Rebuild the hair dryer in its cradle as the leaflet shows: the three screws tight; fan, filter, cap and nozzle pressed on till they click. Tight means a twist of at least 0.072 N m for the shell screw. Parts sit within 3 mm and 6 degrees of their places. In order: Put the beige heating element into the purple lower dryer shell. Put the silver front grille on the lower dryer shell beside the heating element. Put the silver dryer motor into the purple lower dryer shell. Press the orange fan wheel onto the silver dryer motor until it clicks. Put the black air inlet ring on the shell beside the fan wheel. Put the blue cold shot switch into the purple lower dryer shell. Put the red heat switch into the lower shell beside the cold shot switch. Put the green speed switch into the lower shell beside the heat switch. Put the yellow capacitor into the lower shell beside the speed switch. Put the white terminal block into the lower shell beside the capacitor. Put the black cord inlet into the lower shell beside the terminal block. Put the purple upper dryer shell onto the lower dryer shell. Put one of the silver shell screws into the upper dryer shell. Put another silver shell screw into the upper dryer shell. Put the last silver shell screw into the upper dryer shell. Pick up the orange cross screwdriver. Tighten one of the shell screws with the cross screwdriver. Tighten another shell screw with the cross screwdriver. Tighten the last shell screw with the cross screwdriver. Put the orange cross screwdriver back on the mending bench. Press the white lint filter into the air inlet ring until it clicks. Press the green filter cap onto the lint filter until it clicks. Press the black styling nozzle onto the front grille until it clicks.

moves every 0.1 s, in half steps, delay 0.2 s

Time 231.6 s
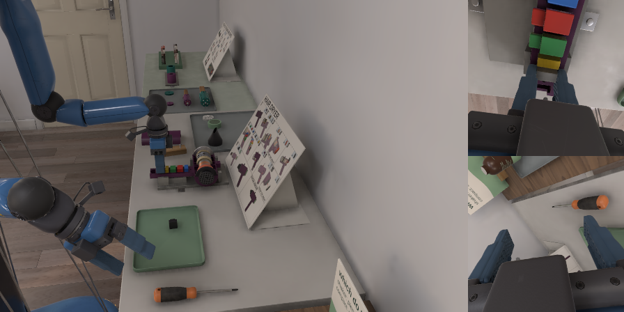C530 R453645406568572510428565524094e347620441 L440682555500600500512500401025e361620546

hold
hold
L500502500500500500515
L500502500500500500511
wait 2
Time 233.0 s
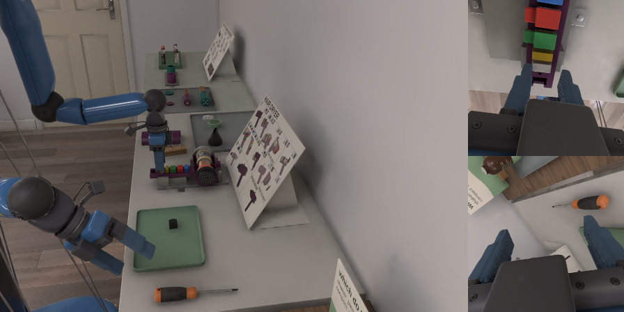C530 R453644406569572510428565524094e347620441 L442676550500600500499500400036e362620546

L530508394500574500500
L529512392498574501500
L529516392498574501500
L530520394497574499500
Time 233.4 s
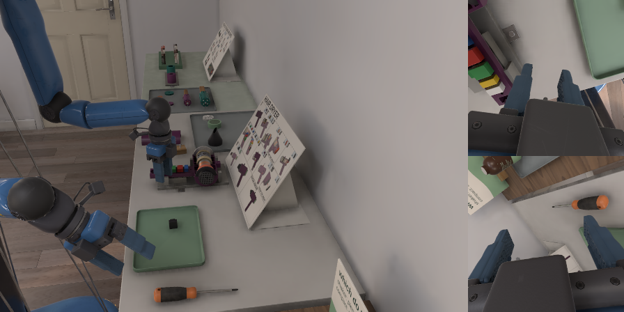C530 R453645406568572510428565524094e347620441 L448676527500600501447500415036e370619543

L529522397497572499500
L529526401499568498500
L525528413500558500500
L518524435498544501500
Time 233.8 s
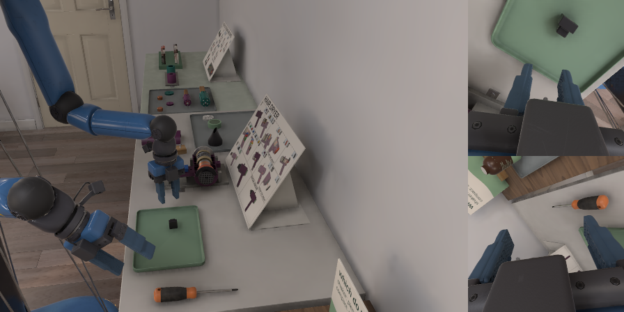C530 R453645406568572510428565524094e347620441 L455681504500600501411500455036e381616535

L511516462497528499500
L504508483
hold
L498500501500500500500
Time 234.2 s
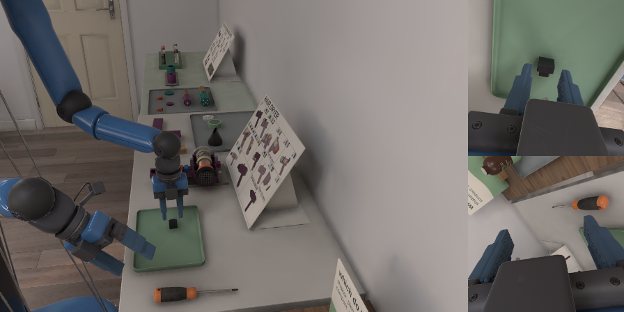C530 R453645406568572510428565524094e347620441 L458685495500600500403500477036e387614530

hold
hold
hold
hold
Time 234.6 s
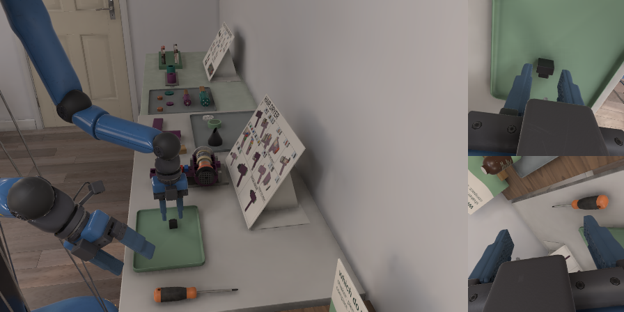C530 R453645406568572510428565524094e347620441 L458685495500600500403500477036e387614530

hold
hold
hold
hold
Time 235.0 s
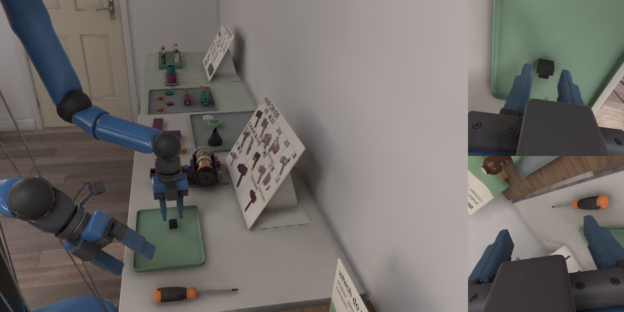C530 R453645406568572510428565524094e347620441 L458685495500600500403500477036e387614530

hold
hold
hold
hold
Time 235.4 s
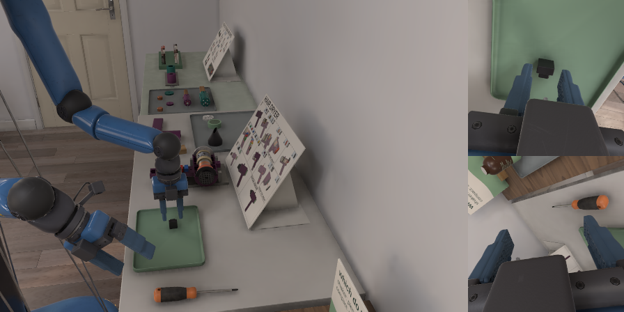C530 R453645406568572510428565524094e347620441 L458685495500600500403500477036e387614530

hold
L500498500
hold
hold
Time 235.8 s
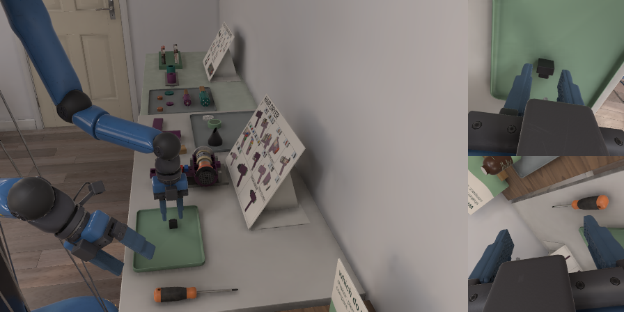C530 R453645406568572510428565524094e347620441 L458685495500600500403500477036e387614530

hold
hold
hold
hold
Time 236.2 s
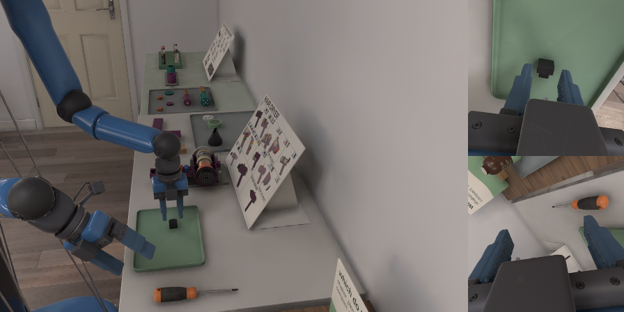C530 R453645406568572510428565524094e347620441 L458685495500600500403500477036e387614530

hold
hold
hold
hold
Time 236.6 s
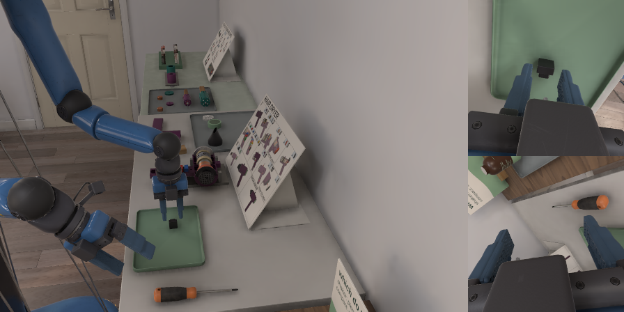C530 R453645406568572510428565524094e347620441 L458685495500600500403500477036e387614530

hold
hold
hold
hold
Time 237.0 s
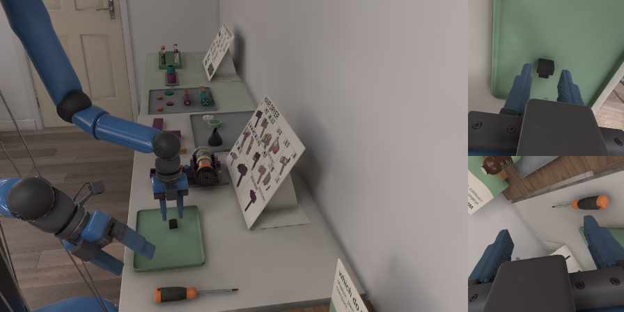C530 R453645406568572510428565524094e347620441 L458685495500600500403500477036e387614530

hold
hold
hold
hold
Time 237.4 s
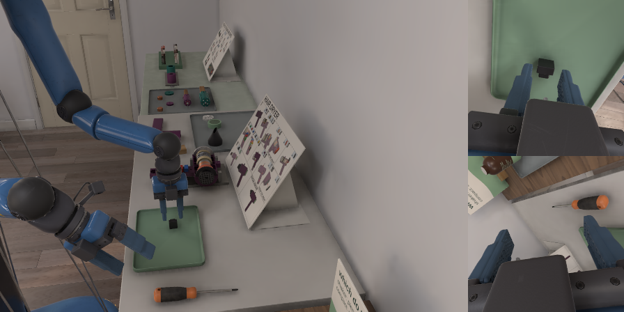C530 R453645406568572510428565524094e347620441 L458685495500600500403500477036e387614530

hold
hold
hold
hold
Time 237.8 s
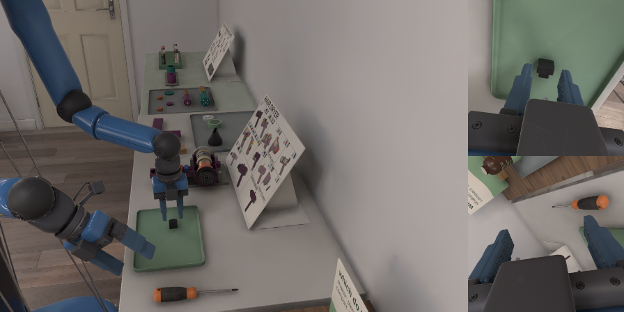C530 R453645406568572510428565524094e347620441 L458685495500600500403500477036e387614530

hold
hold
hold
hold
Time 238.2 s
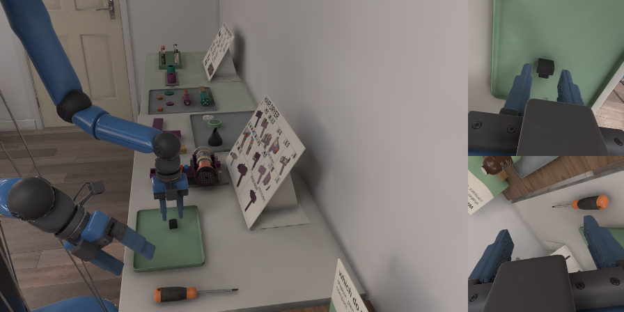C530 R453645406568572510428565524094e347620441 L458685495500600500403500477036e387614530

hold
hold
hold
hold
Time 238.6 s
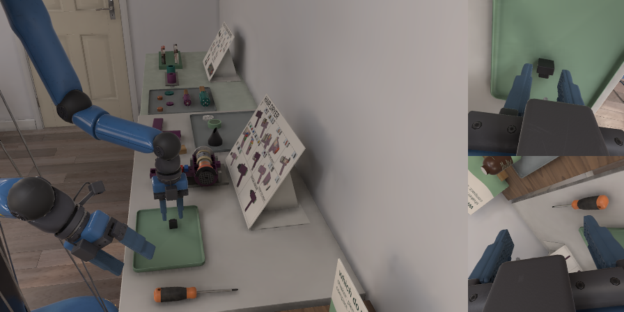C530 R453645406568572510428565524094e347620441 L458685495500600500403500477036e387614530

hold
hold
hold
hold
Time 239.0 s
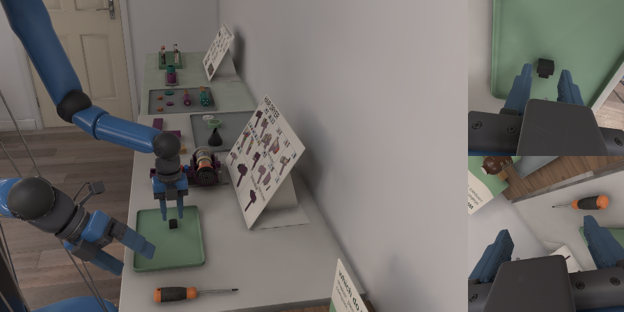C530 R453645406568572510428565524094e347620441 L458685495500600500403500477036e387614530

hold
hold
hold
hold
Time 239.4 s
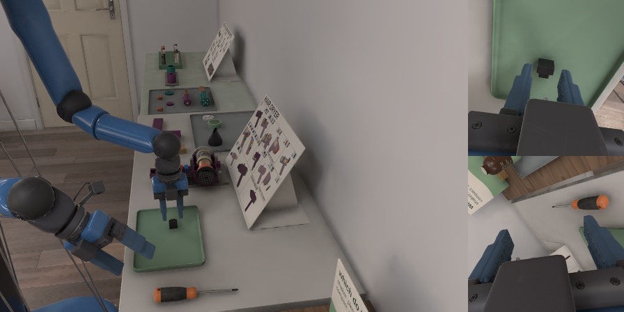C530 R453645406568572510428565524094e347620441 L458685495500600500403500477036e387614530

hold
hold
hold
hold
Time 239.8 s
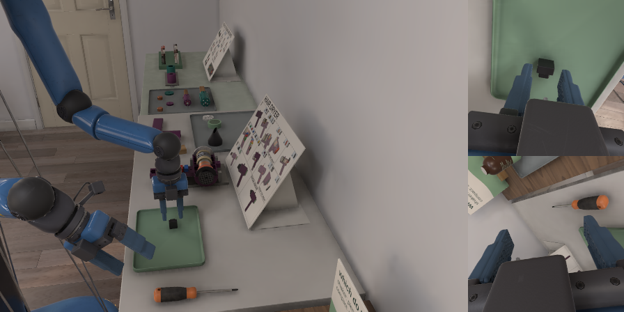C530 R453645406568572510428565524094e347620441 L458685495500600500403500477036e387614530

hold
L501514502
L501528502
L500528500
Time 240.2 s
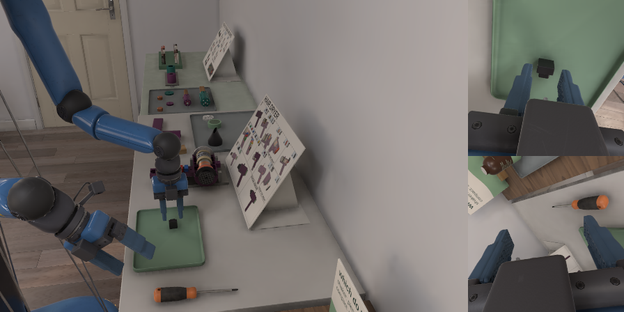C530 R453645406568572510428565524094e347620441 L458686495500600500403500477036e387613530

L500520500
L500510500
hold
hold
